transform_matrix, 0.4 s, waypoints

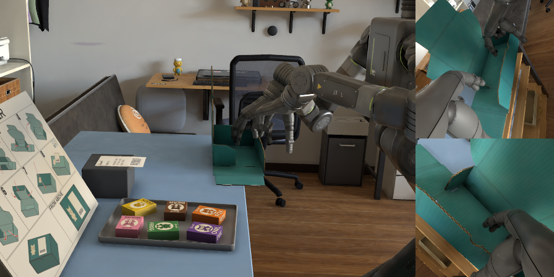R 415 -39 906, 0 -1 -100, 97 22 0, 89, tips 15 -5 125, 24 99 126, 6 98 125, -10 41 66, -22 39 59. L 377 183 969, 7 -8 -99, -62 78 -11, 96, tips 15 12 123, 23 -107 124, 6 -107 125, -10 -40 66, -21 -39 60. Base. Camera 517 1486 1341, 2 -96 -27, -100 -3 3
right matrix: -0.223 0.975 0.000 0.415 0.975 0.223 -0.013 -0.039 -0.013 -0.003 -1.000 0.906; gripper: 0.089; thumb: 0.015 -0.005 0.125; index: 0.024 0.099 0.126; middle: 0.006 0.098 0.125; ring: -0.010 0.041 0.066; little: -0.022 0.039 0.059
left matrix: -0.784 -0.617 0.067 0.377 -0.620 0.780 -0.084 0.183 0.000 -0.108 -0.994 0.969; gripper: 0.096; thumb: 0.015 0.012 0.123; index: 0.023 -0.107 0.124; middle: 0.006 -0.107 0.125; ring: -0.010 -0.040 0.066; little: -0.021 -0.039 0.060
base: 0.000 0.000 0.000

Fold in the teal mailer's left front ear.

right matrix: -0.260 0.964 -0.055 0.419 0.966 0.259 -0.023 -0.048 -0.008 -0.059 -0.998 0.903; ring: -0.010 0.041 0.065; little: -0.021 0.039 0.059
left matrix: -0.732 -0.658 0.178 0.320 -0.681 0.705 -0.196 0.179 0.003 -0.265 -0.964 0.907; index: 0.023 -0.106 0.124; middle: 0.006 -0.107 0.124; ring: -0.010 -0.040 0.067; little: -0.022 -0.039 0.060
